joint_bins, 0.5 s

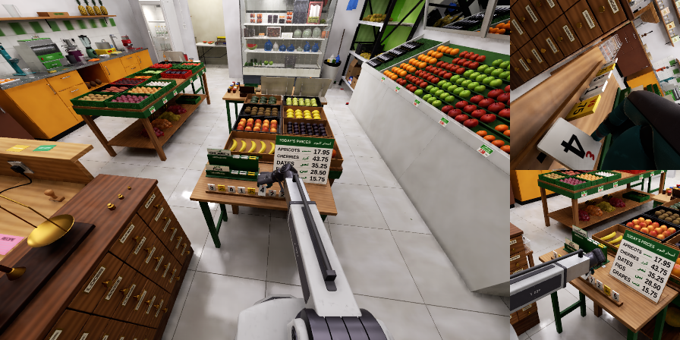R joints -1 80 138 46 -64 -107, 720 139 64, 35 8 -93, 5 99 10, 20, tips 15 18 123, 15 72 123, 7 33 71, -8 28 65, -17 31 58. Torso joints 653. Base. Camera 37 173 838, 73 1 -68, 2 -100 0

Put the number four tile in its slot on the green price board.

122 119 81 151 189 70 12 128 128 128 128 128 128 128 128 128 128 128 128 128 128 128 128 128 128 128
